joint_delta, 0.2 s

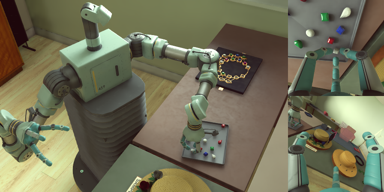R joints -6 38 75 143 -105 95 -126, 314 -385 293, 90 43 -7, 43 -90 5, 142, tips 0 -82 147, 71 41 147, -71 41 147. L joints 92 29 -100 93 -118 96 15, 527 138 31, 0 0 -100, 95 -32 0, 22, tips 0 20 147, 16 -10 146, -16 -10 146. Torso joints 245. Base. Camera 1154 -557 1222, -60 43 -68, 62 78 -6

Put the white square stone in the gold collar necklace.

L500501500501500500500504t500501500i502499500m498499500 B500500500
